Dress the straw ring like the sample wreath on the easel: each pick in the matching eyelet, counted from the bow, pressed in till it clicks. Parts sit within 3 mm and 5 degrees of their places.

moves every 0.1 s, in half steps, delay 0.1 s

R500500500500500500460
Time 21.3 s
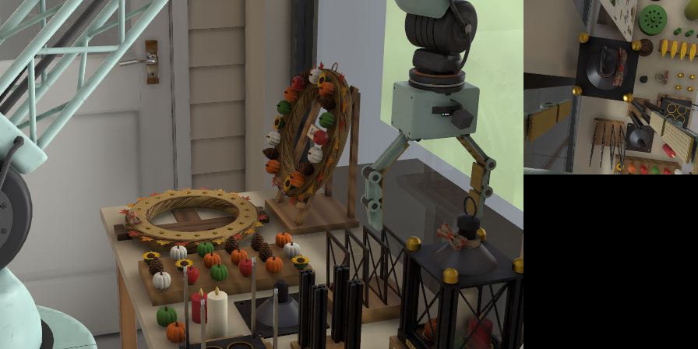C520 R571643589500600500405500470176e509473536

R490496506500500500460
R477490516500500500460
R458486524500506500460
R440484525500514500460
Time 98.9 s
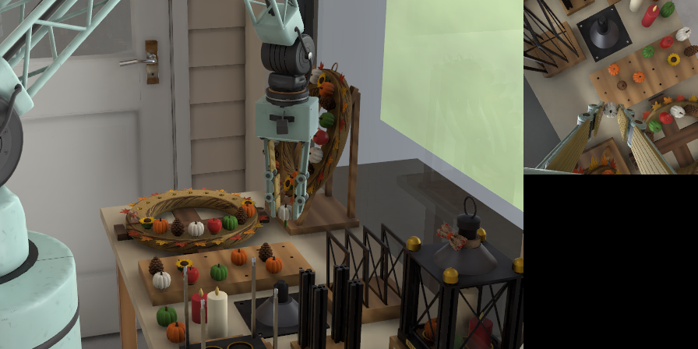C520 R512675691500600499403501524034e473496631

R450502602501464502500
R449504600503466501500
R449502600504466500500
R450502602504464500500
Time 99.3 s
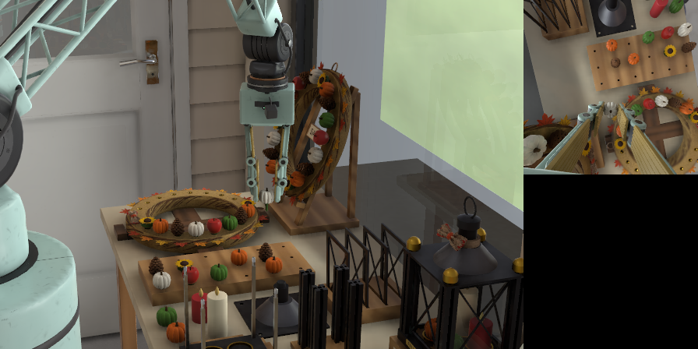C520 R501675712500600498400500497034e464504642

R455502603504464503500
R461502602504464503500
R467506601505466502500
R474510597504468500500
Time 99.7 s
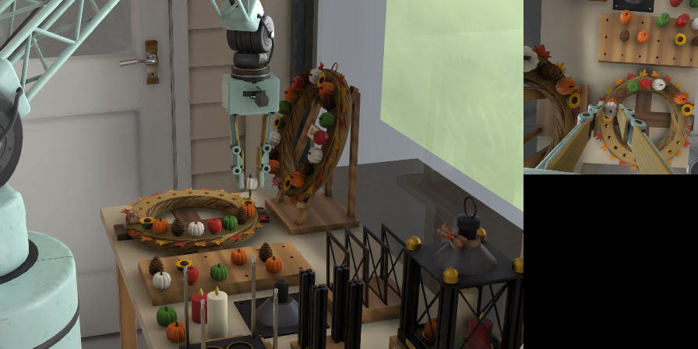C520 R493675734500600497404499471034e457516652

R485518580504474500500
R493526561504480500500
R497524536505488502500
R499518519
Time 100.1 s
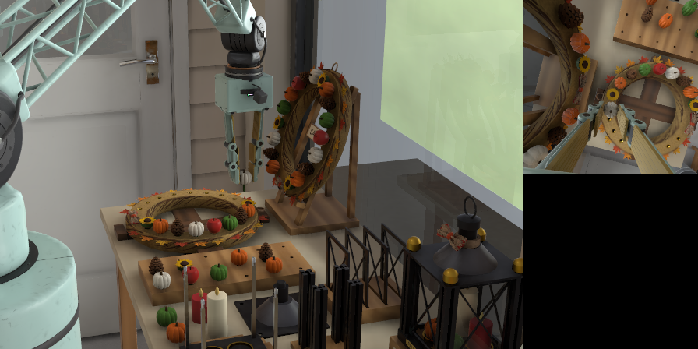C520 R490679747500600497410499457034e455529658

R501512506
hold
R502500499502500499500
hold
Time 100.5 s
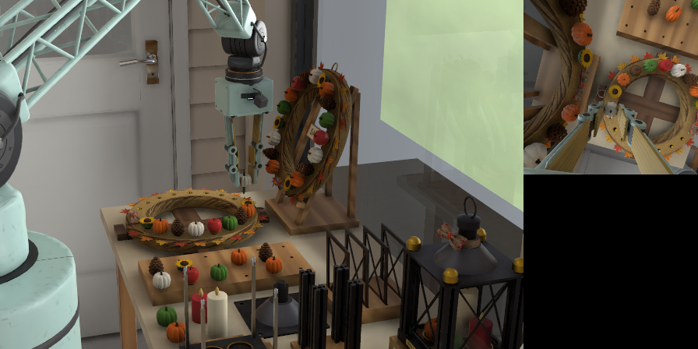C520 R490681748500600499410500456034e455529658

R499500498
R498504501
R499516503
R500528504
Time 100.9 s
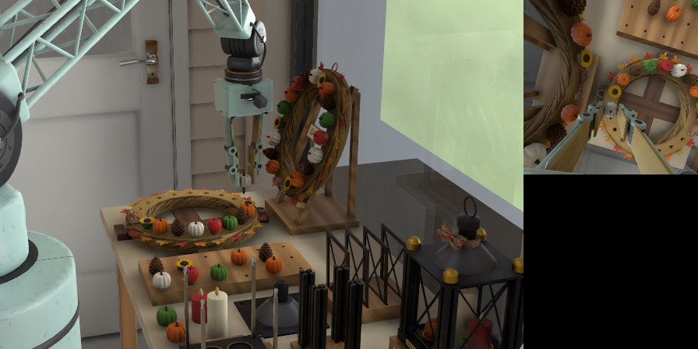C520 R490682748500600499410500456034e455530659

R501538502
R500538500
R500532500
R500526500
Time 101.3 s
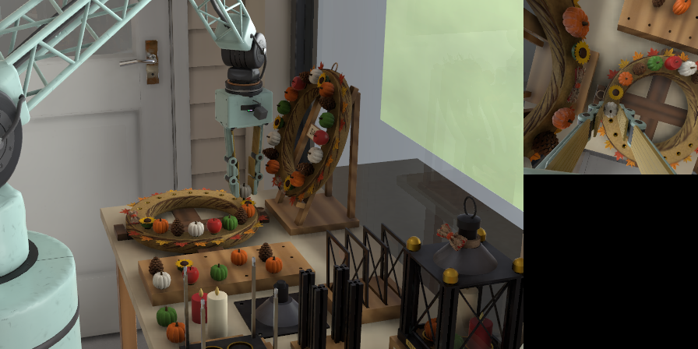C520 R490690749500600499410500456034e455535660

R500526500
R500526500
R500520500
R502522499
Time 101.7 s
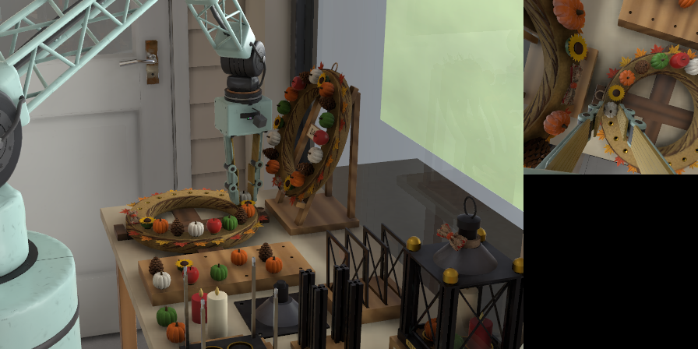C520 R490693749501600499410500456034e455538661

R502524499
hold
hold
R502516499
R502510499500500500510
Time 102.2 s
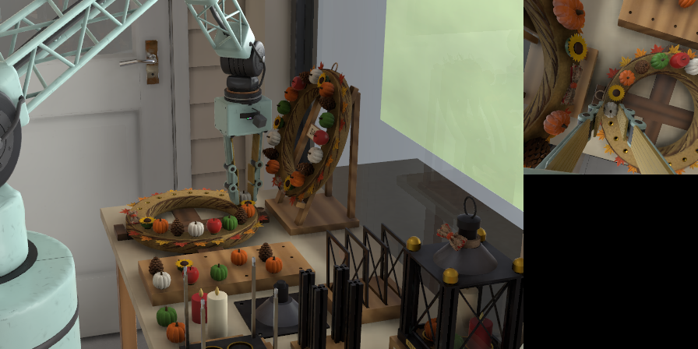C520 R490693749500600499410500456034e455538661

R502508499500500500509
hold
hold
hold
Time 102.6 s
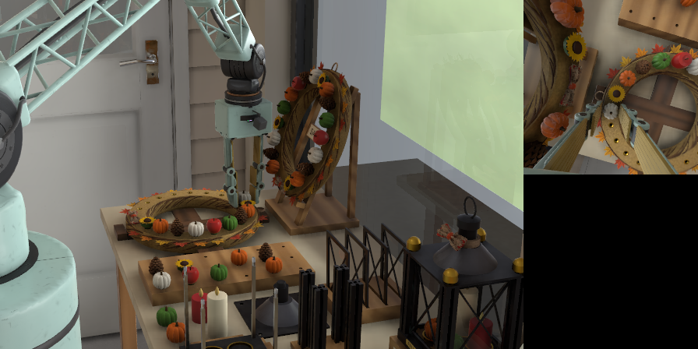C520 R490694749500600499410500456043e456538661

hold
hold
hold
R500482500
R499462498
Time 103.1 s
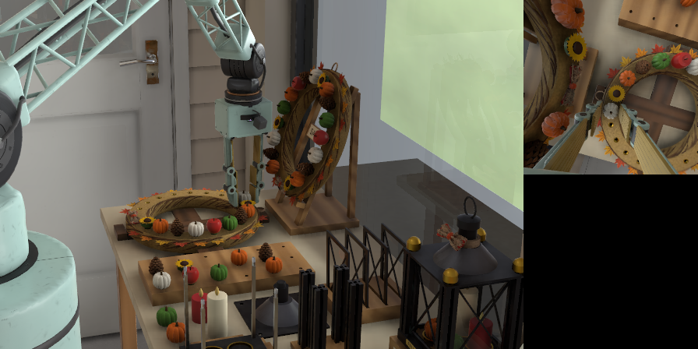C520 R490694749500600499410500456043e455537661

R501444490500498500500
R505444472498492501500
R511456443498486501500
R515470413498480501506
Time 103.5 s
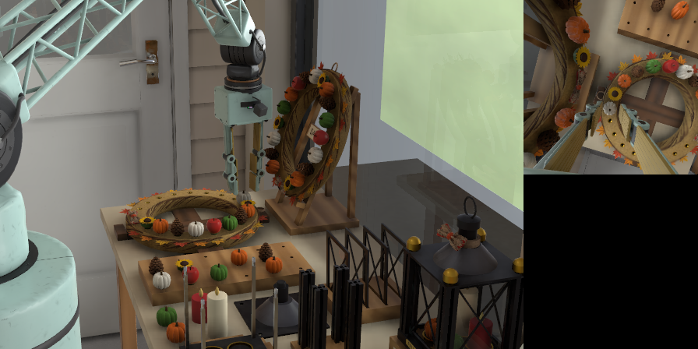C520 R491683745501600500412500453043e456524656

R518488398498476501500
R518496393497476502500
R518500393497476502500
R518498393497476502500
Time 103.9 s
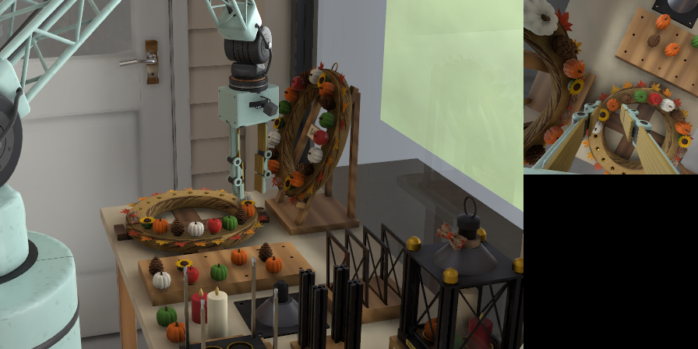C520 R495680723501600501421501438049e460509647

R520498392496476500500
R520500392496474500500
R520500392494474501500
R519500395495476503500
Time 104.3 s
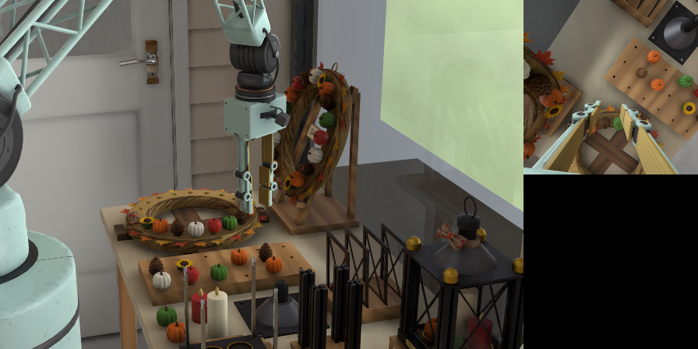C520 R499680700501600501434502424049e466498637

R517506401497478502500
R517512408496480500500
R513520426496482500500
R509526447496486500500
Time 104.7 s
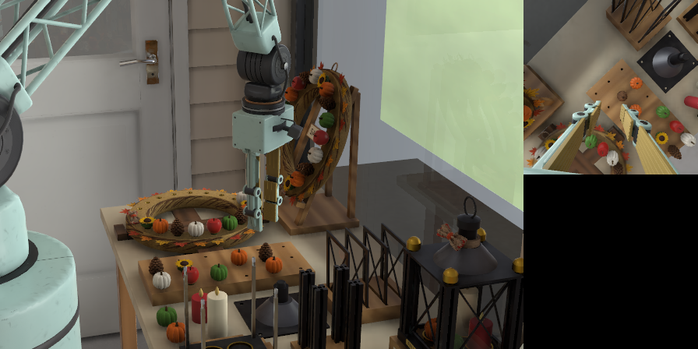C520 R502681679500600501447501415049e472493630

R506526469496492500500
R503520485
R502512495
hold
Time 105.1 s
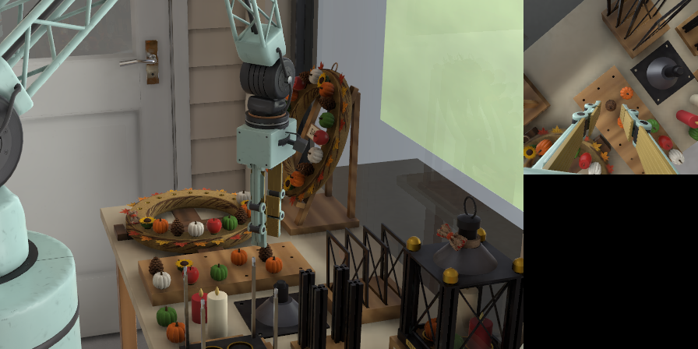C520 R504686673500600500452500412049e475496630

hold
hold
R499514503
R499530503
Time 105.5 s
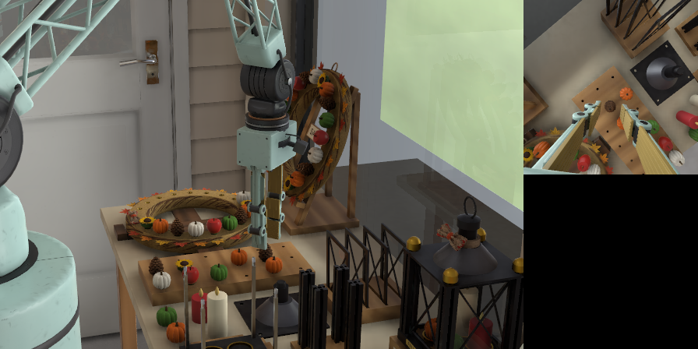C520 R504686673500600499452500412049e475497631

R499542503
R501542502500500500460
R500532500500500500460
R500520500502500499460
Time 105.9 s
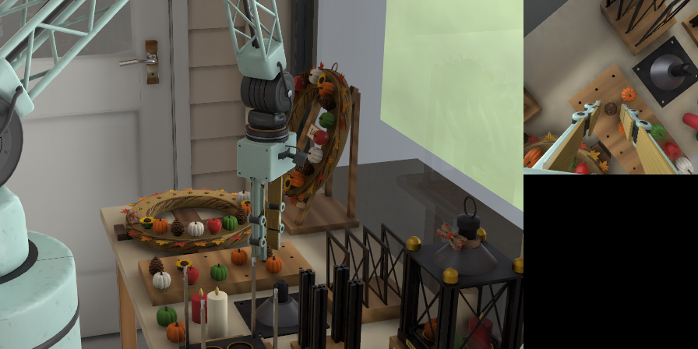C520 R504695674500600499452499412047e477503634

R499508498502500499460
R500502500500500500470
R500502500
hold
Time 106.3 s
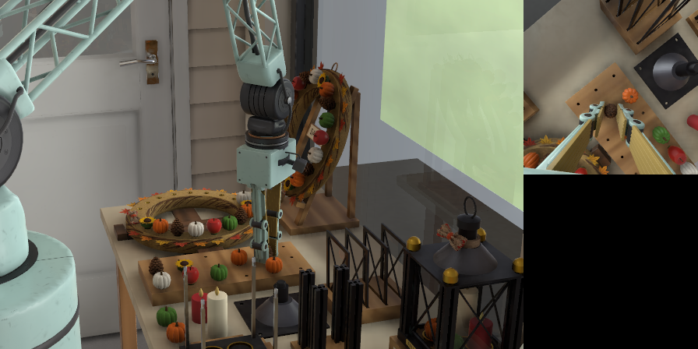C520 R503696674500600499452499412029e477504634

hold
hold
R500484500
R500462500
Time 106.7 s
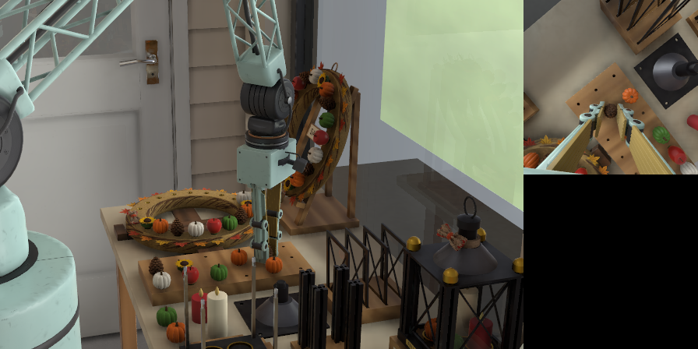C520 R503696674500600499452499412029e477503634

R498430505
R497414515500504500500
R490418540498506501500
R484438566498508501500
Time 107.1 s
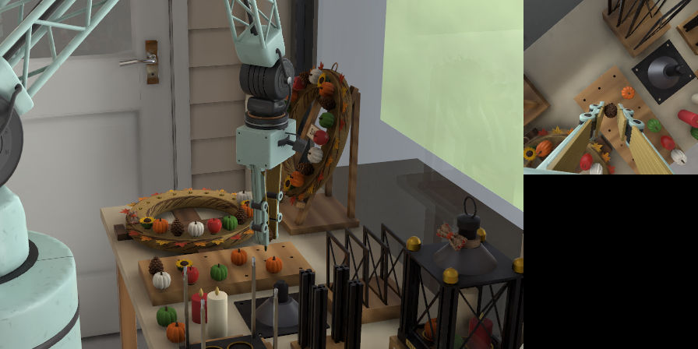C520 R503681676500600500450500413029e471492629

R479468590498510501500
R477490602500510500500
R474502609502510499500
R474504609502510499500
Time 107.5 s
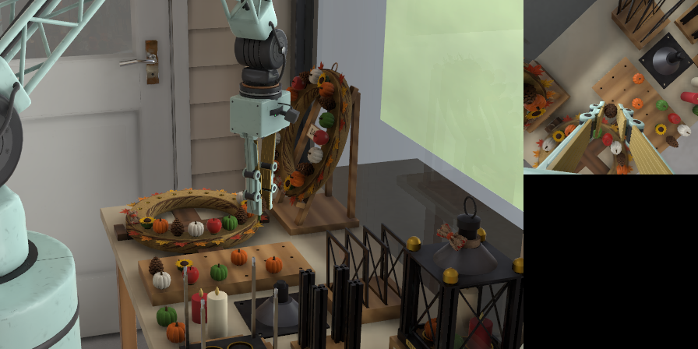C520 R499675695500600498444498417029e464496637

R475502610504510500500
R475504610504510500500
R474502609506510499500
R474502609506510499500
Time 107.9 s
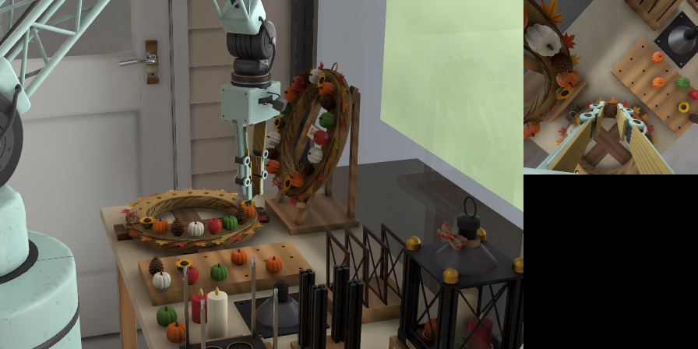C520 R493675718500600497438497422029e458507647

R476502608504510500500
R476506608504510500500
R476510603504510500500
R476514596504510500500
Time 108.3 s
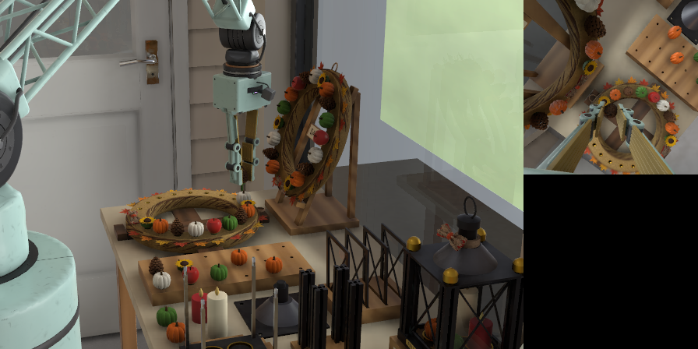C520 R488675741500600497432497427029e453522656

R483522576506508499500
R489528557506506499500
R492526534
R496522518
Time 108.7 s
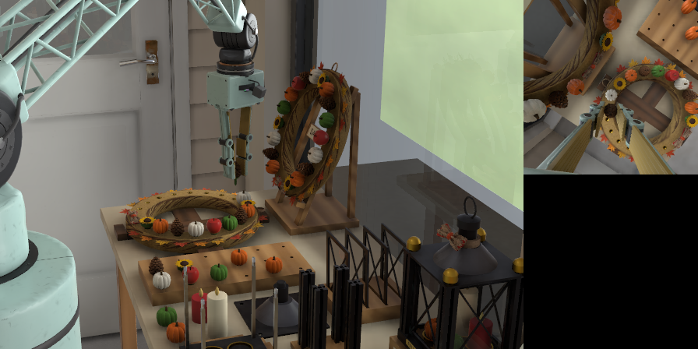C520 R484679756500600498428498431029e450535662

R500512504
hold
hold
hold
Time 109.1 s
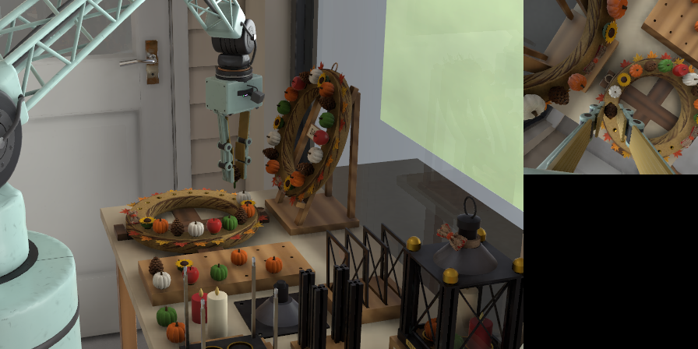C520 R484681757500600500428500431029e451535662

R501516502
R501530502
R501540502
R500536500
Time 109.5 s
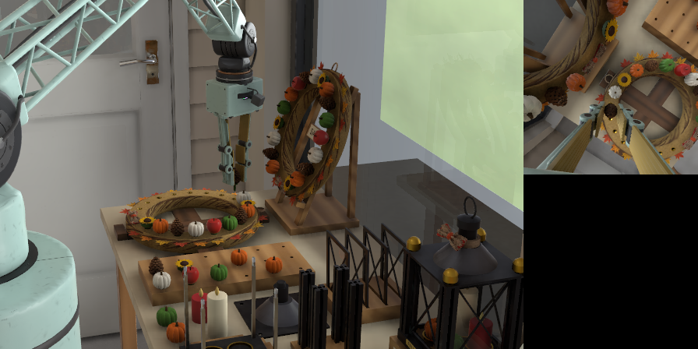C520 R484686757500600499428499431029e451540664

R500530500
R500530500
R500524500
R500522500
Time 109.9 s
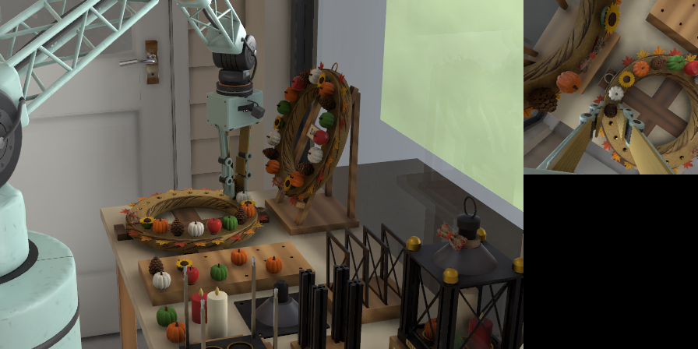C520 R484692757500600499428499431029e451544665

R500520500
R500520500
R500522500
hold
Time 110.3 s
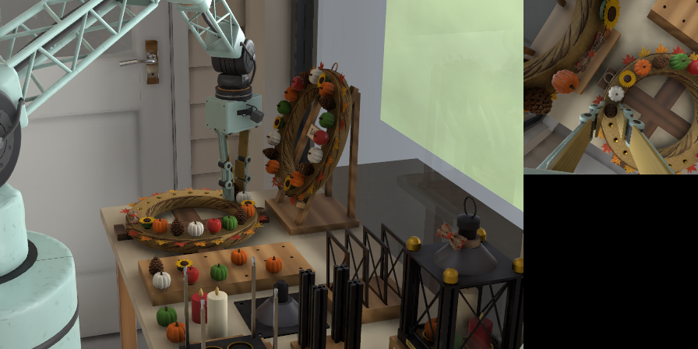C520 R484694757500600499428500431029e451545665

hold
R502516499
R502510499500502500520
R502508499
R500508500500500500500
